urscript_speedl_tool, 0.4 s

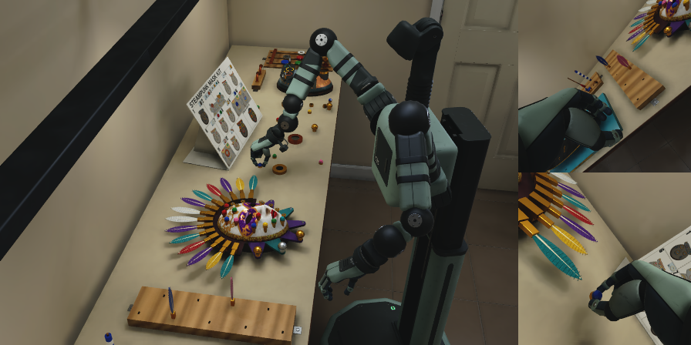R -15 1170 1652, -1 100 0, -99 -1 16, 6, tips 13 25 104, 13 49 105, 5 37 56, -8 34 50. L 173 1009 902, 0 100 -1, 100 0 -8, 27, tips 13 -20 104, 18 -58 105, 3 -59 105, -10 -59 102. Base. Camera 1249, -1 59 81, 100 1 0

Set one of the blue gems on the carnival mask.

speedl(in_tool([0.207, 0.048, -0.067, 0.01, 0.00, -0.50]), a=5) # right
rq_move(255) # right
set_thumb([0.000, 0.000, 0.000]) # right
set_index([0.000, 0.000, 0.000]) # right
set_middle([0.000, 0.000, -0.003]) # right
set_ring([0.000, 0.002, -0.002]) # right
speedl(in_tool([-0.001, -0.001, 0.001, 0.00, 0.00, 0.00]), a=5) # left
rq_move(172) # left
set_thumb([0.000, 0.000, 0.000]) # left
set_index([0.000, 0.000, 0.000]) # left
set_middle([0.000, 0.000, 0.000]) # left
set_ring([0.000, 0.000, 0.000]) # left
set_base([0.000, 0.000, 0.000])
